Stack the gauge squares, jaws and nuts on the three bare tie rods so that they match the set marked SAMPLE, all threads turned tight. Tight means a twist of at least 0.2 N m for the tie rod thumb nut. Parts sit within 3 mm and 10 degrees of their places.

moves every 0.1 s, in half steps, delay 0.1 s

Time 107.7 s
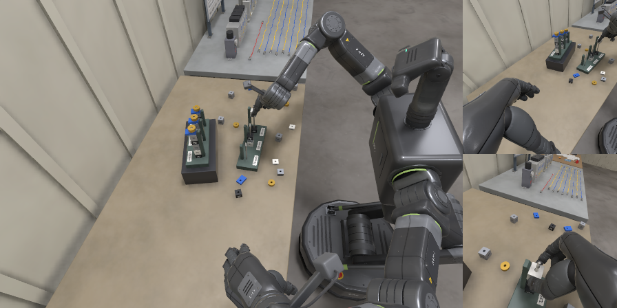C550 R505689458459591511525500597011t516527625i516560626m507545563r490543555l478542551e569620482 L502637290527590533577500436096t515512623i521394624m504394625r487393622l472396602e562643274

R503580500
R504552499
R504528502
R504510502
hold
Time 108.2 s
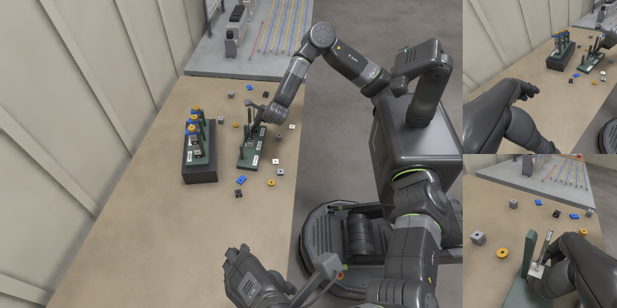C550 R505705458459590511525500597011t516527625i516560626m507545563r490543555l478542551e563627481 L502637290527590533577500436096t515512623i521394624m504394625r487393622l472396602e562643275

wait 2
R501498502t500508498i501492497
Rt500499500i500499500
R501496502i500501500
R503494500t500499500i500502500
R508486501500502500500t500498500i500502500
R517474500i500502500
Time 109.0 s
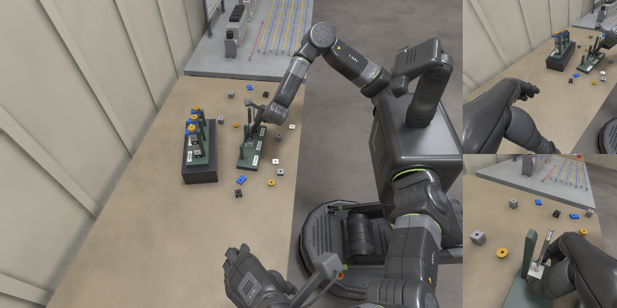C550 R505705458459591511525500597014t516525625i516562626m507545563r490543555l478542551e563627481 L502637290527590533577500436096t515512623i521394624m504394625r487393622l472396602e562643275

R531456505500504500500t500493499i500510499m500499504r500499504l500499503
R542442514500508500500t499490499i499513499
R542442541500508500500t499493499m500499508r500498507l501498506
R534452569500508500500t499498500m500499507r500499504l500499503
R515474590499508498500t500502500i500501500m500500506
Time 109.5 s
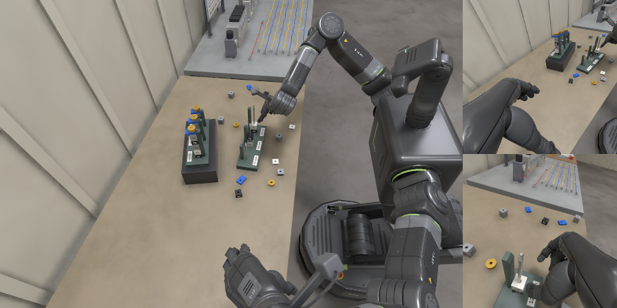C550 R513693461459590513529499596028t515516624i515575625m507544567r490541560l478540554e571621486 L502637290527590533577500436096t515512623i521394624m504394625r487393622l472396602e562643275

R492496599499508498500m500500504r500500502l500500502e533510550
R474510597500508500500e520516538
R468516592501508502500r500500502e508522529
R461522590501508502500r500500502l500500502e498540531
R454526587500508500500e489552530
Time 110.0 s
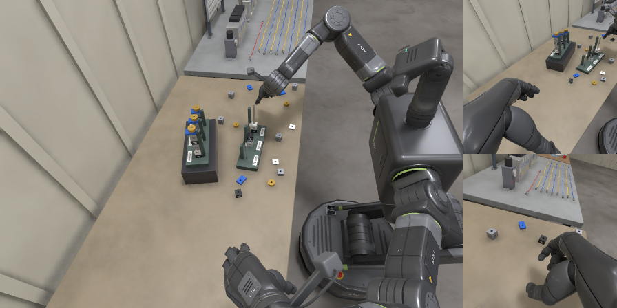C550 R510692487461591515536500593027t515518624i515576625m507543574r490541564l478540558e579624499 L502637290527590533577500436096t515512623i521394624m504394625r487393622l472396602e562643275

R449528583500508500500r500500502e484554522
R447528580501508502500l501499501e477554512
R440530577501508502500e470554502
R435530571501508502500e463556492
R433528560501508502500e454552477 Le498502501
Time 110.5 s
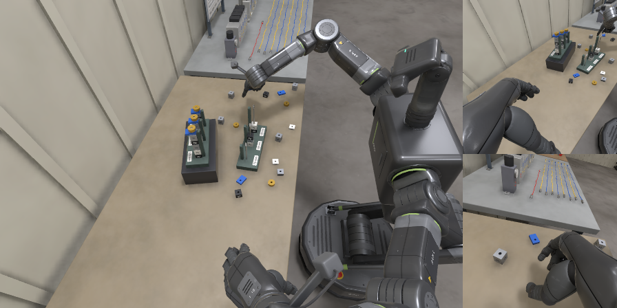C550 R496700509463591518544500590027t515518624i515576625m507543574r490541566l479539560e574638504 L502637290527590533577500436096t515512623i521394624m504394625r487393622l472396602e562643275

R433526548501506502500
R442518532501506502500
R454512515
R475504503500502503500
hold
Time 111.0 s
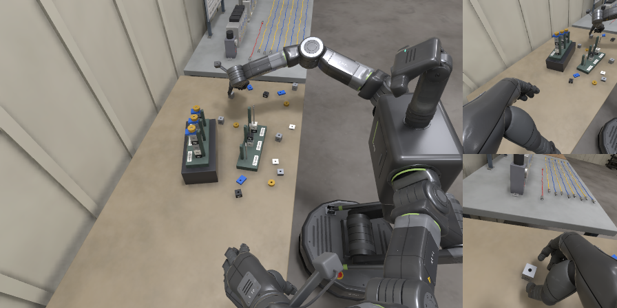C550 R480706521464591521549499587027t515518624i515576625m507543574r490541566l479539560e562649495 L502637290527590533577500436096t515512623i521394624m504394625r487393622l472396602e562643275

hold
R501498502
hold
hold
hold
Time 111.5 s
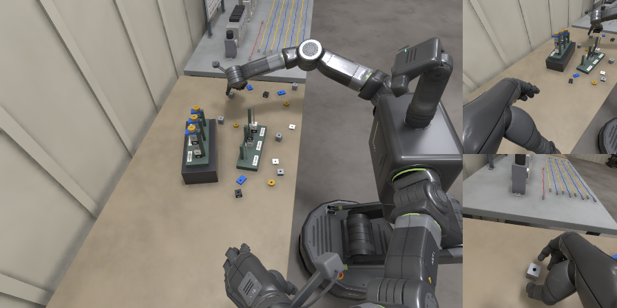C550 R479707521464591521549500587027t515518624i515576625m507543574r490541566l479539560e561650494 L502637290527590533577500436096t515512623i521394624m504394625r487393622l472396602e562643274

hold
R505514511t500504500i500495500
R507530520
R506538518i500495500
R504532509t500503500i500495500
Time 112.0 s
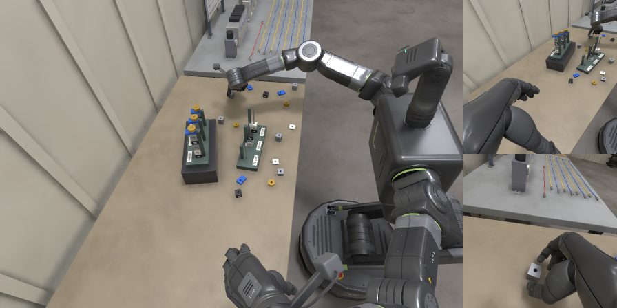C550 R479711523464591521549500587022t516521624i515572625m507543574r490541566l479539560e561652495 L502637290527590533577500436096t515512623i521394624m504394625r487393622l472396602e562643274

R504518502t500503500i500495500
R503506500t499503500i500495500
Rt499503500i500495500
R503498500t499503500i500495500
Rt500504500i500495500
